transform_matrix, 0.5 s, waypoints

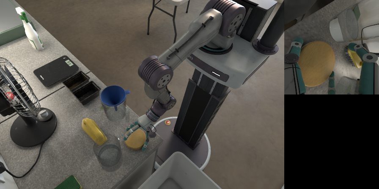R 439 -42 46, 79 -9 -60, 21 -89 41, 108, tips 0 -72 122, 41 23 123, -56 32 123. Camera 674 256 858, -43 -44 -79, -73 68 2
matrix: 0.573 0.209 0.792 0.439 0.450 -0.889 -0.091 -0.042 0.685 0.408 -0.603 0.046; gripper: 0.108; thumb: 0.000 -0.072 0.122; index: 0.041 0.023 0.123; middle: -0.056 0.032 0.123

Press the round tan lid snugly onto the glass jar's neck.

matrix: 0.573 0.209 0.792 0.438 0.450 -0.889 -0.091 -0.042 0.685 0.409 -0.603 0.046; gripper: 0.086; thumb: 0.000 -0.055 0.124; index: 0.032 0.018 0.123; middle: -0.045 0.026 0.124
